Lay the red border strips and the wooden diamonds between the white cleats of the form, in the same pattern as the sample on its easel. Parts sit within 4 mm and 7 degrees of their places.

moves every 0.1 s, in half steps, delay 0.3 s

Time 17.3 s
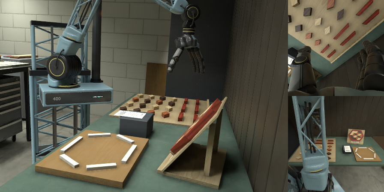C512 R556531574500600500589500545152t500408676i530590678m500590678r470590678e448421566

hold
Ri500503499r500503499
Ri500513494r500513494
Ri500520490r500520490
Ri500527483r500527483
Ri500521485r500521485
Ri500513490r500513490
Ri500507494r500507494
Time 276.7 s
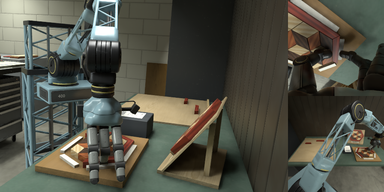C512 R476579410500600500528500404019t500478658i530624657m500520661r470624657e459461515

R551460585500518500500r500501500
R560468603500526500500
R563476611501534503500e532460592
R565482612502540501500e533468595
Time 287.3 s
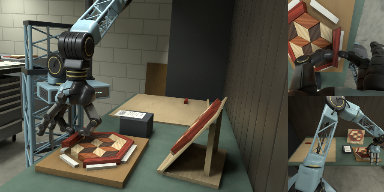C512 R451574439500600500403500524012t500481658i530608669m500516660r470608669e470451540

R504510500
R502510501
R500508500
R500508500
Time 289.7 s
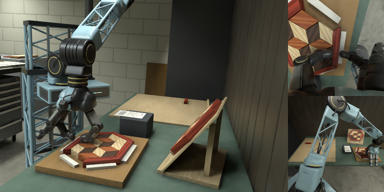C512 R452579439500600500403500524019t500478658i530619662m500520660r470624658e471453539

R535458558i500502498
R551462585500502500500i500501499e503462588
R561470601e504464599
R566478606e502468600
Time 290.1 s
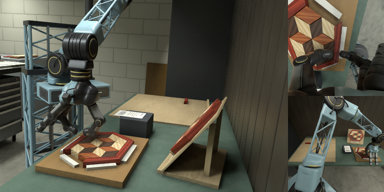C512 R454573443500600500403500524018t500478658i530624658m500520660r470625657e471450542

R566484606e497470596
R563488607e494474592
R563492607e493478591
R564492605e490482588
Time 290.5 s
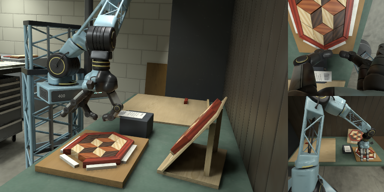C512 R469567466500600499403500524017t500479658i530625657m500519660r470625657e471440568

R566494606e487486584
R563494607e485488584
R564496609e486492582
R566498610e484494581
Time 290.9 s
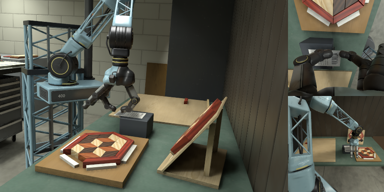C512 R483565488500600499403500525017t500479658i530625657m500519660r470625657e469436587

R567498611e483498578
R566498610e482500576
R566498610e482502571
R567500611e483506569
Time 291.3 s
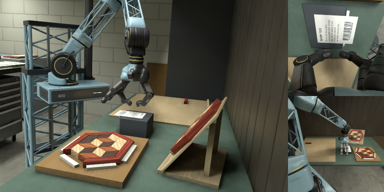C512 R497565511500600499403500524017t500479658i530625657m500519660r470625657e465434605

R567500611e486510568
R567500611e487512565
R566500610e488514563
R566502610e490516559
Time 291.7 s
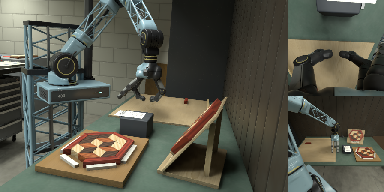C512 R510564532500600499403500525017t500479658i530625657m500519660r470625657e463435618

R566502610e491520558
R567502611e494522555
R567502611e495524553
R566504610e499528550
